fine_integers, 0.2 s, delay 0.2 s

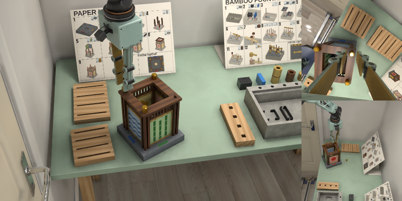R 713 -420 246, 0 0 -100, 43 -90 0, 33. Base. Camera 774 563 1019, -11 -74 -66, -99 16 -1
71328,-41964,24579,30608,6985,12,3297,0,0,0

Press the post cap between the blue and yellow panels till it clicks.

71320,-41960,24057,30607,6984,14,3300,-13,4,0
